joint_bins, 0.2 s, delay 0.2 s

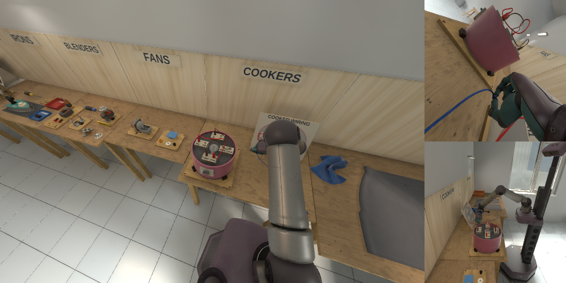R joints -23 67 -36 83 -86 -86 15, 574 168 62, 23 35 -91, -30 91 28, 1, tips 18 34 106, 18 56 108, 7 45 63, -10 42 56, -22 42 51. Torso joints 696. Base. Camera 11 188 795, 55 28 -78, 45 -89 0

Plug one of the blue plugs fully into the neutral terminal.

122 124 129 122 127 133 170 0 128 128 128 128 128 128 128 128 128 128 128 128 128 128 128 128 128 128 128
